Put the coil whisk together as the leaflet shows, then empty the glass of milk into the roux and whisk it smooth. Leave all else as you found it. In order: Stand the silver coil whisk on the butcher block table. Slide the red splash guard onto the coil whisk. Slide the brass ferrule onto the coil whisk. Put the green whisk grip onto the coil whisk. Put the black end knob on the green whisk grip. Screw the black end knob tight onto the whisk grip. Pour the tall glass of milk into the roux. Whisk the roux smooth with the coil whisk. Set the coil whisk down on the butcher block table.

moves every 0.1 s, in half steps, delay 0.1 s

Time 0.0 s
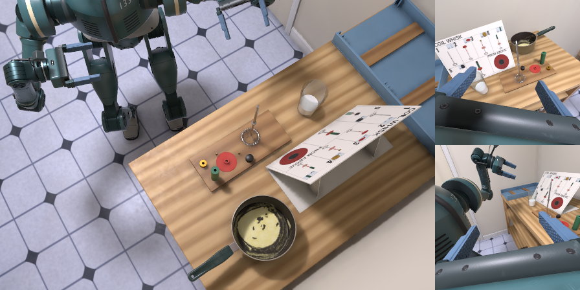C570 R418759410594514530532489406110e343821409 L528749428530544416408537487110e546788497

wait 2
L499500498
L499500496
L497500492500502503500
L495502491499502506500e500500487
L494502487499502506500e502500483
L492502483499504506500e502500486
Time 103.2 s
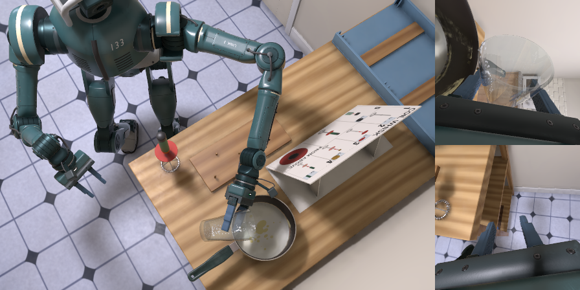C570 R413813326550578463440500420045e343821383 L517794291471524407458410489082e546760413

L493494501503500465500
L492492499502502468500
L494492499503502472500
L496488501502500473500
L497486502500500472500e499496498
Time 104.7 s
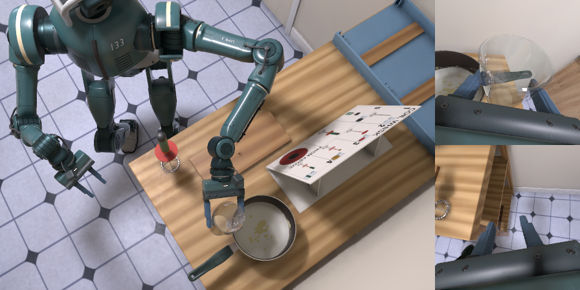C570 R413813326550578463440500420045e343821383 L513785294508545411403484483082e543752409

L495486507500500477500
L498490504500502484500
hold
L498498501500500497500
hold
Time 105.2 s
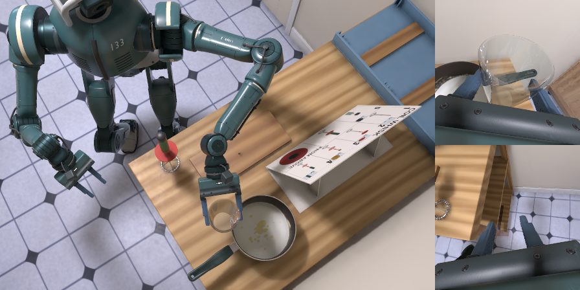C570 R413813326550578463440500420045e343821383 L512783296514545412401500484082e542749408

L498498501
L498496501
L494490502e496490498
L487482503e493482498
L482480504e495488497
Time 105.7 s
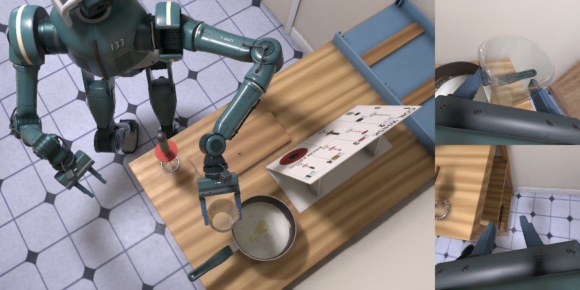C570 R413813326550578463440500420045e343821383 L511781296514545412401500484082e541747408

L484480502
L491488502
hold
hold
hold
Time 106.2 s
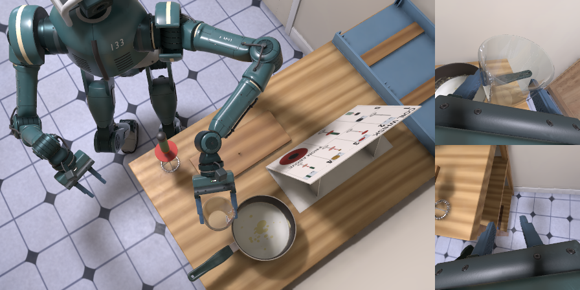C570 R413813326550578463440500420045e343821383 L508779296514545412401500484082e541746407

B495500503
B484500512
B468500525
B455500535
B448500540
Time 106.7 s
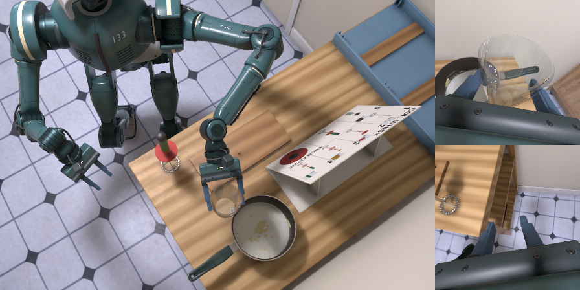C570 R419814335551579466444501417045e345821387 L516779310519545413402500479082e542746418

B448500539
B455500534
B469500524
B486500512
hold
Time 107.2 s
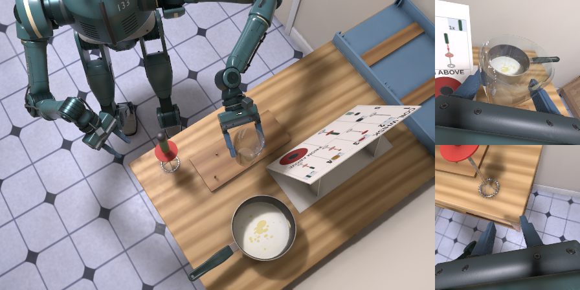C570 R431813361555578471454500411045e353821404 L531778348529544415406500467082e543746462

hold
hold
hold
hold
hold
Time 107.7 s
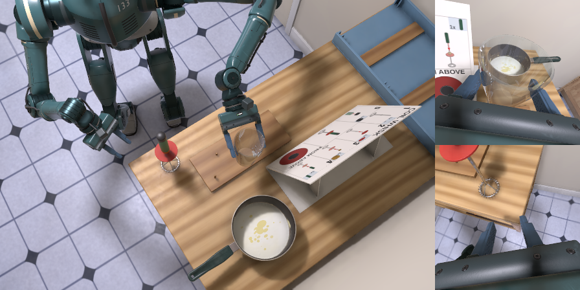C570 R431813359555578472454500411045e353821403 L531779346529545416406500467082e543746461

L509502508500494500500
L521506519500488500500
L537512534500480500500
L553518547499472498500
L562522556499466498500
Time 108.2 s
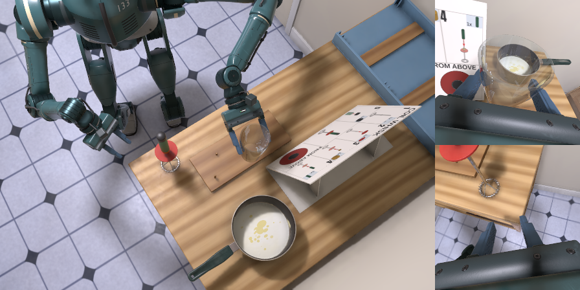C570 R431813359555578472454500411045e353821404 L537781352539545420410500456082e544748463

L564522559498464501500e508512527
L564520559498464501500
L564520559500462500500
L566524560500462500500
L563524560500464500500
